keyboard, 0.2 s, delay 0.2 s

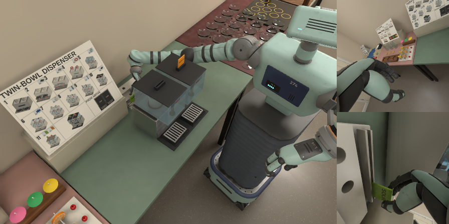R -181 945 866, -50 61 -61, 77 0 -63, 22, tips 13 22 104, 20 57 105, 6 56 105. L 255 499 234, -1 100 0, 98 1 20, 26, tips 13 -20 105, 20 -58 105, 5 -59 105. Base. Camera 1807, 1 78 62, 100 -1 0

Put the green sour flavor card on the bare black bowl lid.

L> x1
